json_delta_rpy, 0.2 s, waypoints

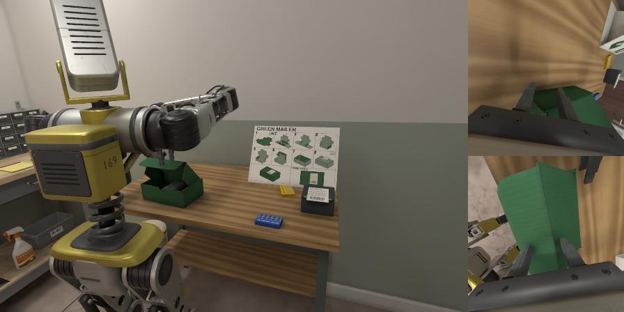R 374 12 197, 3 -1 -100, 97 -23 3, 55. L 541 104 70, -1 -63 -78, -24 -76 61, 40. Base. Camera -550 -502 519, 93 22 -30, 22 -98 -5

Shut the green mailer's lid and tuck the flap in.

{"right": {"position": {"x": 0.1, "y": 0.0, "z": -0.5}}, "left": {"position": {"x": -18.7, "y": -22.4, "z": -15.4}, "rotation": {"roll": -4.0, "pitch": 7.5, "yaw": -2.3}}}
